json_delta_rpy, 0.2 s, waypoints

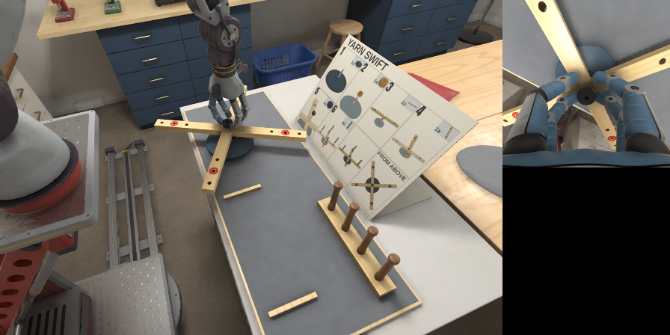R 592 152 99, -1 0 -100, 61 -79 -1, 21, tips 19 -18 147, 18 19 146, -18 20 147, -18 -21 147. Base. Camera 448 -479 608, 20 63 -75, 94 -35 -4

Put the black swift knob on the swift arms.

{"arm": {"position": {"x": 4.6, "y": -6.4, "z": -1.0}, "rotation": {"roll": 0.0, "pitch": -0.5, "yaw": -30.0}, "index": {"index_x": 0.0, "index_y": 0.3, "index_z": -0.5}, "middle": {"middle_x": 0.0, "middle_y": -25.3, "middle_z": -10.1}, "ring": {"ring_x": 0.0, "ring_y": 29.0, "ring_z": -12.0}}, "base": {"forward": 0.0, "left": 0.1, "turn_left": 0.0}}
